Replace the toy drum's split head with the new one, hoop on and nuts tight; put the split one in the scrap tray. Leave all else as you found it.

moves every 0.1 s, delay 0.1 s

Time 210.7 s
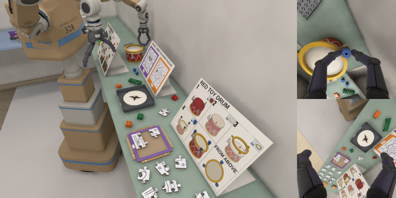C539 R440604458500600500558500582126t500406632i500594634e398523425 L486662640500600500599500487023t500520646i500480646e439566647

L499499500500442500500t500503500
L498501500500440500500i500498500
L499501500500439500500
L499500500500439500500t500501500
L499500500500440500500i500499500e500503499
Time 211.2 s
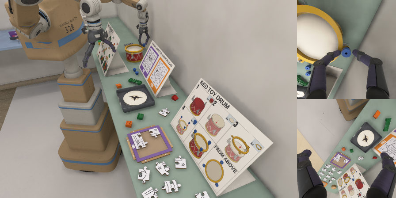C539 R440604458500600500558500582126t500406632i500594634e398523425 L486661640500600500558500582031t500524646i500477646e438571648

L499501500500439500500
L499500499500440500500e502499498
L498501499500440500500e501497499
L499500500500439500500
L499500500500438500500e499500499
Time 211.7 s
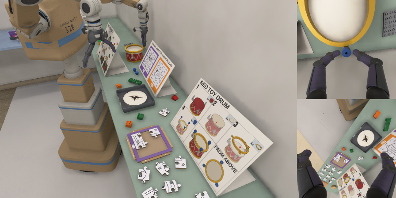C539 R440604458500600500558500582126t500406632i500594634e398523425 L486661640500600500464500593032t500525646i500476646e438571648

L499500500500439500500e500499499
L499500500500441499500e499499501
L498501500500438499500e501499501
L498502500500439500500
L499502499499439500500e501501499
